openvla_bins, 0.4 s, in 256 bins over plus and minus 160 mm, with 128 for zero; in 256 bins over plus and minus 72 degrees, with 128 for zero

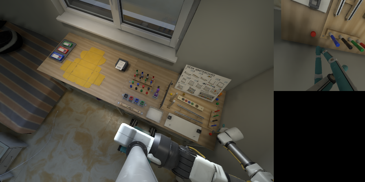R 709 361 1055, 27 26 93, 58 -81 6, 48, tips 0 79 173, -2 8 213, 0 -4 212. Base. Camera 1254, -1 -36 -93

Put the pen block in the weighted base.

80 82 173 121 107 126 67 128 128 128 128 128 128 128 128 128 128 128 128
